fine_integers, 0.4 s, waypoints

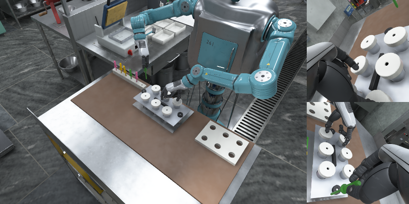R 375 -283 1085, 2 2 -100, 65 76 3, 5, tips 16 35 124, 21 55 125, 4 54 125. L 417 -75 986, 10 -11 -99, -70 70 -15, 47, tips 14 -4 124, 15 -88 126, 6 -43 74. Base. Camera 1056 378 1798, -51 -45 -73, -65 76 -2
37478,-28281,108549,10803,29321,354,501,1552,3481,12374,2109,5524,12489,379,5441,12533,41658,-7546,98555,-11712,28489,-2209,4685,1421,-396,12416,1512,-8848,12566,610,-4316,7389,0,0,0

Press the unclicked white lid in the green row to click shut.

41406,-18960,108921,11317,29193,263,0,1551,3898,12284,2042,5134,12363,407,5279,12389,41863,-4361,100043,-11724,28497,-2027,4504,1638,-603,12445,1517,-8867,12565,613,-4324,7362,1,-17,-3
